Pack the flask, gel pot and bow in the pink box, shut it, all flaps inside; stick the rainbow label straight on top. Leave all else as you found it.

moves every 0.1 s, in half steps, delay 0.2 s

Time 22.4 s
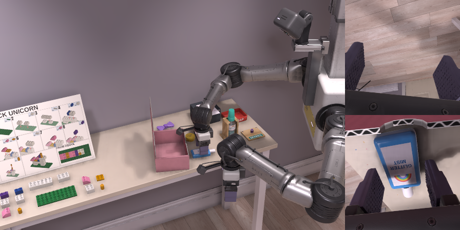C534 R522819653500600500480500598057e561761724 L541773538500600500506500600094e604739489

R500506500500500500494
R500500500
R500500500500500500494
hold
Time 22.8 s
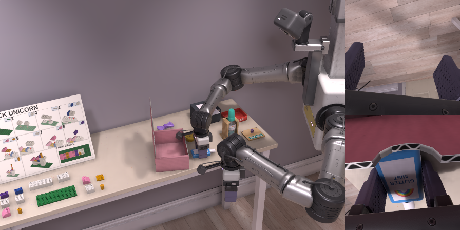C534 R521823653500600500480500598048e562764723 L541773538500600500506500600094e604739489

R500500500500500500494
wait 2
R500476500
R500448500e495468507
R497426501e492454508
R495416502
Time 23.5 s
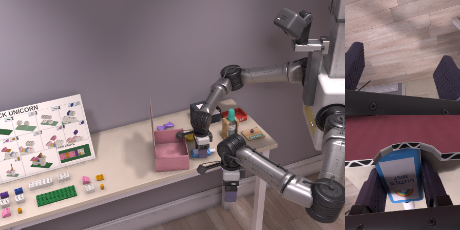C534 R521821653500600500480500598048e562763723 L541773538500600500506500600094e604739488

R485412504
R471414507500502500500
R445424511500504500500
R423436517500506500500
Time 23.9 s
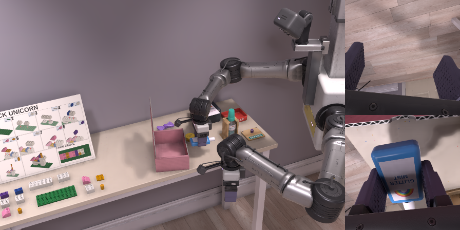C534 R520804654500600500480500598048e560753725 L541773538500600500506500600094e604739488

R405464523500506500500
R400494525500506500500e484488450
R405526523502508501500e486498442
R415544520501506503500
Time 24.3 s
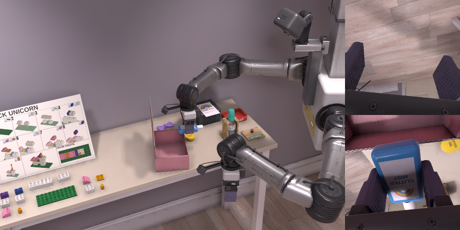C534 R504791657501600500484500599048e558747719 L541773538500600500506500600094e604739488

R436544516501504503500
R459532511
R478518506501502503500
hold
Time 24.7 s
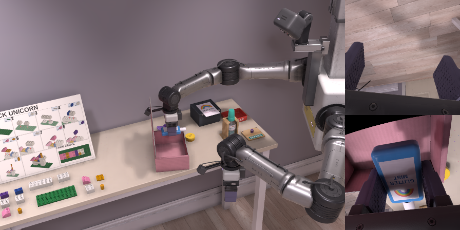C534 R487797662501600500488500599048e555748707 L541773538500600500506500600094e604739489

hold
hold
R496520498
R492540499
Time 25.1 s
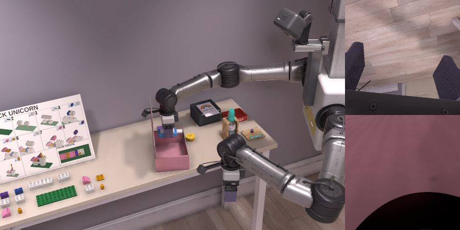C534 R484800662500600500489500599048e555749704 L541773538500600500506500600094e604739489

R491556496
R489564495500500500500
R490564498
R494556499
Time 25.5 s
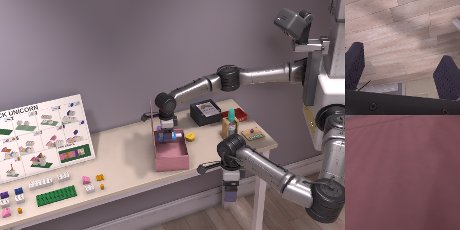C534 R483809662500600500489500599048e555755698 L541773538500600500506500600094e604739489

R496544500
R498536499500500500511
R498518499
hold
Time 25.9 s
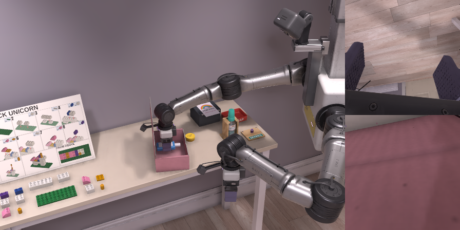C534 R481820662500600500489500599048e556760692 L541773538500600500506500600094e604739489

R499500502
hold
hold
hold
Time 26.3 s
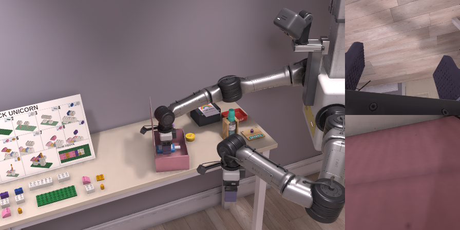C534 R481822662500600500489500599058e556761692 L541773538500600500506500600094e604739489

hold
R505476498
R510450498
R514430497e497460549
R520422498500500500508e496454550
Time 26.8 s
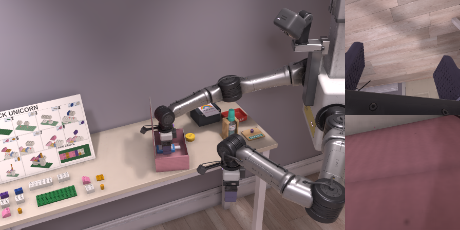C534 R482820661500600500489500599059e556760694 L541773538500600500506500600094e604739489

R534422506
R549434519499500502500
R569460538498500504500
R585488551498500504500
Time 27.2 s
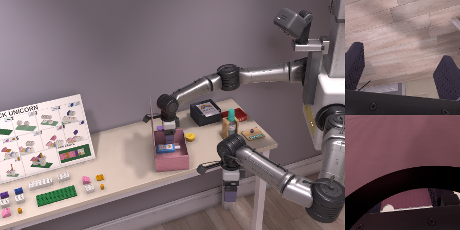C534 R486804661499600500489500599059e555752706 L540773538500600500506500600094e604739488

R590504558500500504500
R590512560500500504500e549500608
R586514558498500506500e553504599
R579512553498500504500e554508586
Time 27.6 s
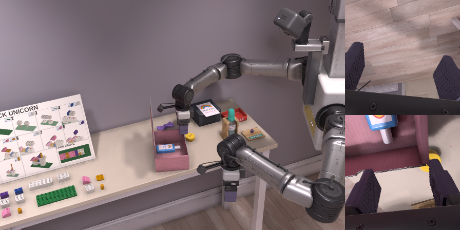C534 R503799671495600500489500599067e562751730 L541773539500600500506500600094e604739488

R564510543499500502500e543508562
R543508527499500502500e530502541
R520504513
R507502505
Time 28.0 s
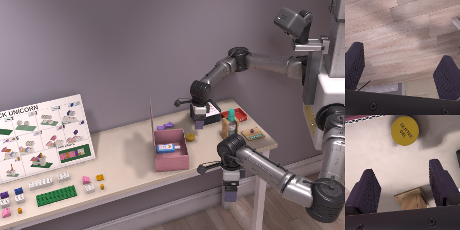C534 R521802683491600499489500599067e574751750 L541773539500600500506500600094e604739488

hold
hold
R486514498
R470530498500500500495
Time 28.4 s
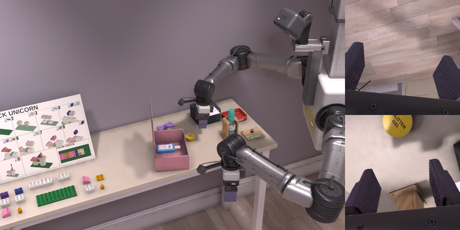C534 R522802684491600499489500599067e575751751 L541773538500600500506500600094e604739488

R459548495
R457556495
R467560497
R479558498
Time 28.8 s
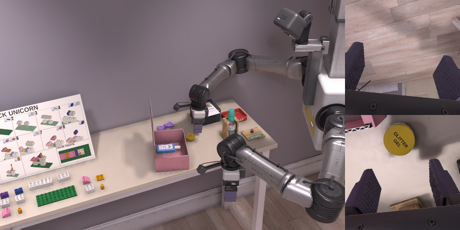C534 R516810684492600499489500599067e572754747 L541773538500600500506500600094e604739489

R489550500500500500494
R494538499
R496520500502500501494
R498506499
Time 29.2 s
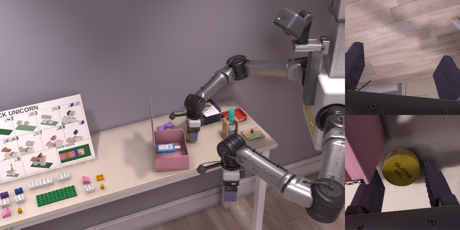C534 R511821683492600499489500599056e571761742 L541773538500600500506500600094e604739489

R500500500499500502494
hold
R501500503500500500494
R500500500
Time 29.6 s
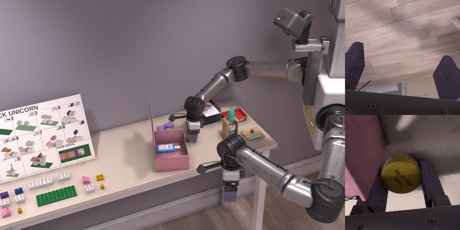C534 R511823683491600499489500599045e571762742 L541773538500600500506500600094e604739488

R500500500500500500494
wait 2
R500476500e497482503
R500450500e497470507
R498428499e495460507
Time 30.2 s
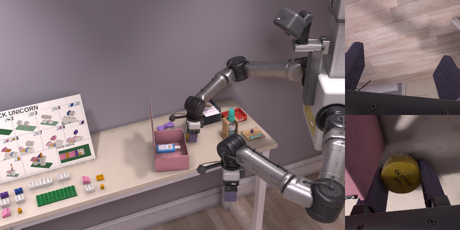C534 R511823683491600499489500599045e571762742 L541773538500600500506500600094e604739488

R497418497
R491414485
R484420471
R470428448
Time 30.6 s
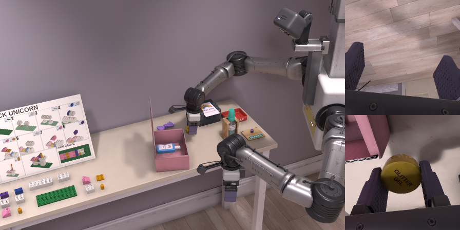C534 R511809683491600499489500599045e570754743 L541773538500600500506500600094e604739488

R460438431
R453456417
R449476411
R448500408e462490395
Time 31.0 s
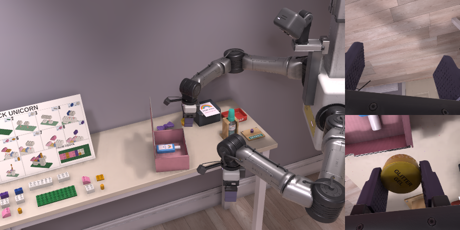C534 R505793673491600499489500599045e564747734 L541773539500600500506500600094e604739488

R447518410
R451534416
R458544425
R468538443
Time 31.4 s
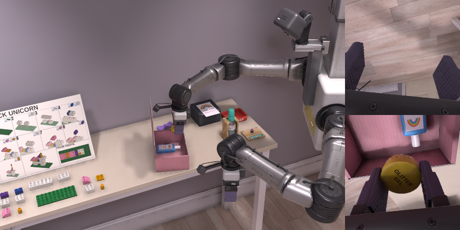C534 R494792654492600499489500599045e556746712 L541773538500600500506500600094e604739489

R477526462
R488514482
hold
hold
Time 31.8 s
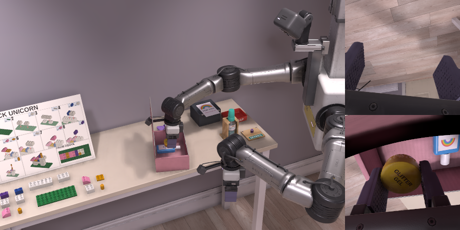C534 R487799641492600499489500599045e554749693 L541773538500600500506500600094e604739488

R499500502
R497504501
R490518498
R484536497
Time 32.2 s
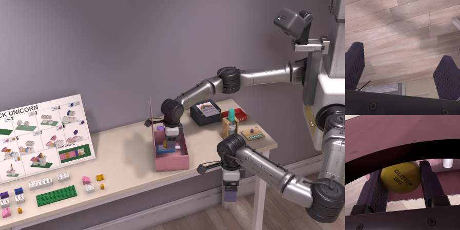C534 R487800640491600499489500599045e554750692 L541773538500600500506500600094e604739489

R477554497
R477564497
R484562497
R489558500
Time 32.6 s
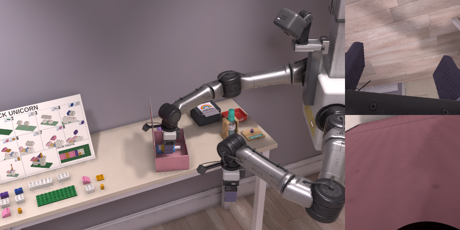C534 R483809640492600499489500599045e555755683 L541773538500600500506500600094e604739488

R494548499
R496536500500500500512
R498520499
hold
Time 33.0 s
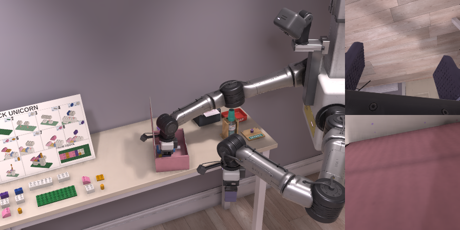C534 R481819640491600499489500599045e557759676 L541773538500600500506500600094e604739489

hold
hold
hold
hold
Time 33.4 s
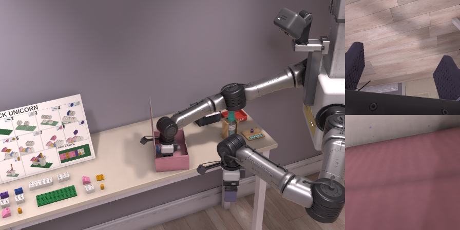C534 R481822639492600499489500599054e558761673 L541773538500600500506500600094e604739488

hold
R503480503
R508456506
R515434511e483466575
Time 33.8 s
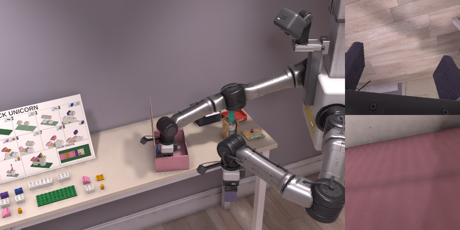C534 R481821639492600499489500599057e558761673 L541773538500600500506500600094e604739488

R519426512500500500494e486458572
R520424524500496500500
R519432536501494498500
R515450563500490496500
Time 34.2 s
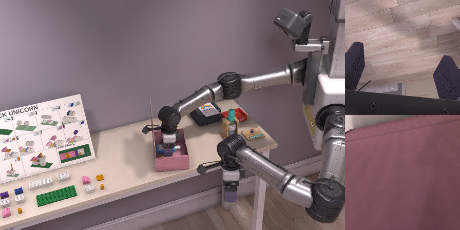C534 R484807642491600499489500599057e555754687 L540773539500600500506500600094e604739488

R510472585500484496500
R507490601502480496500
R504502602502480496500e515496578
R504508602502480496500e515496572
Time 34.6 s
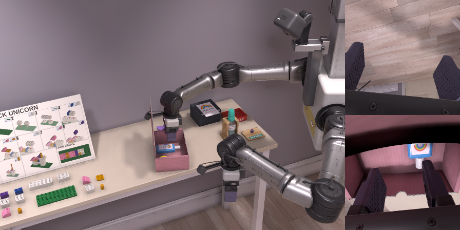C534 R487798657493600499479500598051e555749704 L541773538500600500506500600094e604739488

R502506601502480496500
R502506603502480496500
R502506603502480496500
R504506604502480496500
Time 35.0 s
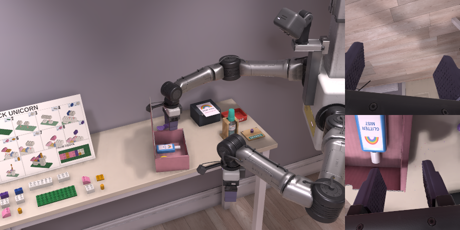C534 R487799679495600499464499593051e558749720 L541773538500600500506500600094e604739488

R504506602502482496500
R502504597502482496500e518494540
R502504588502484496500e514492532
R501504570501486498500
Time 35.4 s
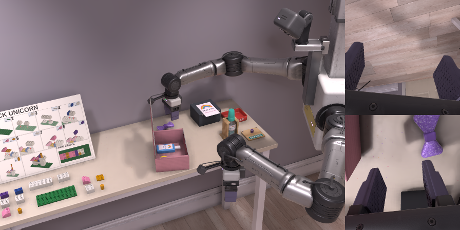C534 R488800701498600500451500587051e563750733 L541773538500600500506500600094e604739488

R501504548501490498500
R501500522
R500500504
hold
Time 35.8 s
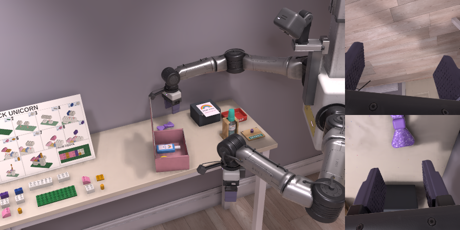C534 R488801714500600500443500582051e566749738 L541773539500600500506500600094e604739488

hold
R488516493
R474532485500502500494
R465550474
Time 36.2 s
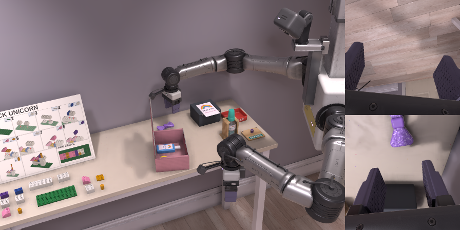C534 R488801714500600500444500583051e566749738 L541773538500600500506500600094e604739488

R463560474
R474562480
R483558488502500501494
R489550495
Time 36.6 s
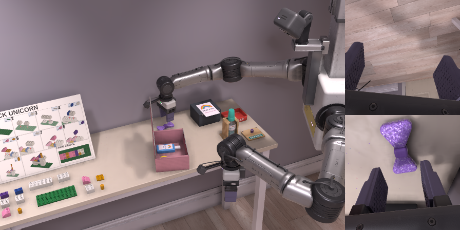C534 R481812709501600500444501583044e561754726 L541773538500600500506500600094e604739488

R493540497499500502494
R496522498
R500508500500500500494
hold
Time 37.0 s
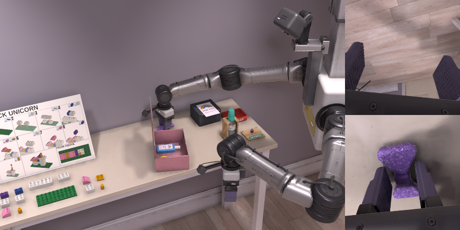C534 R479823708500600500444500583034e559760716 L541773538500600500506500600094e604739488

R500498500500500500494
hold
R500500500500500500494
hold
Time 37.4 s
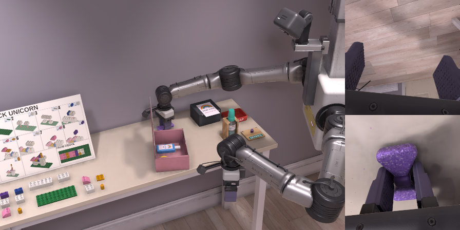C534 R479823708500600500444500583029e559760716 L541773538500600500506500600094e604739488

hold
R500478500
R500454500
R499430502
R501422498500498500500e501454529
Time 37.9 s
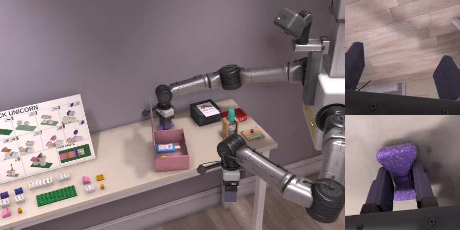C534 R479820708500600500444500583028e559760717 L541773538500600500506500600094e604739488

R504420480500490500500
R508430460500480500500
R512454431500468500500
R516478411500456500500
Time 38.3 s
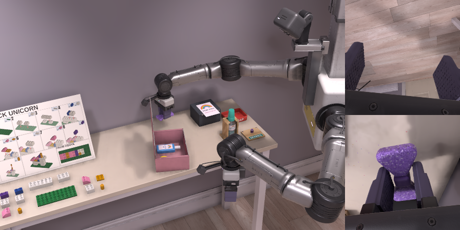C534 R480802704499600500438500578028e559749723 L541773539500600500506500600094e604739488

R520494398501450498500
R521502396501450498500
R521504396498450499500e490498463
R520502398498448499500
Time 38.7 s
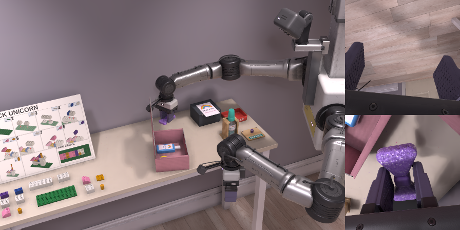C534 R483799686500600501417500556028e558748720 L541773538500600500506500600094e604739488

R517500399500448500500
R518504397500450500500
R518504401500452500500
R518502412500456500500
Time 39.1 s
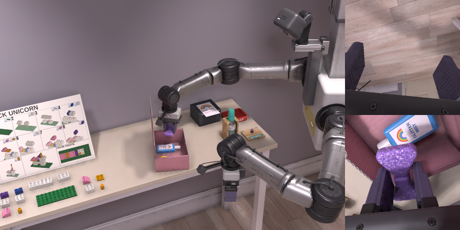C534 R487799664500600500402500521028e556749711 L541773539500600500506500600094e604739489

R514500432500466500500
R509500454500476500500
R503500477
Re500492496
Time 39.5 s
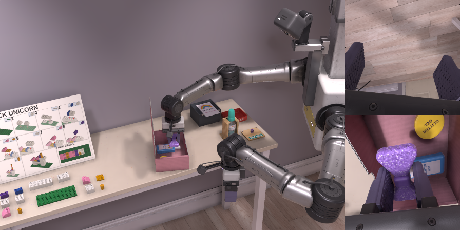C534 R491800647500600500400500492028e554749699 L541773538500600500506500600094e604739489

hold
hold
R500520500
R503540499
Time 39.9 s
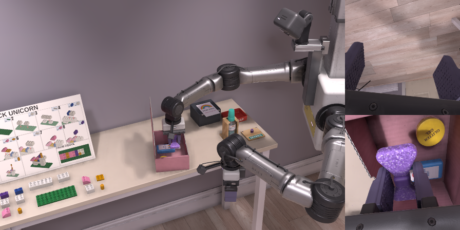C534 R491800645500600500401500489028e554749697 L541773538500600500506500600094e604739489

R503558499
R500564500
R500564500
R500556500
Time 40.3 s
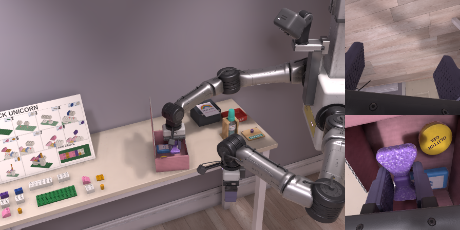C534 R491809645500600500401500489028e554753696 L541773538500600500506500600094e604739488

R499544502
R499536502500498500511
R500520500
hold
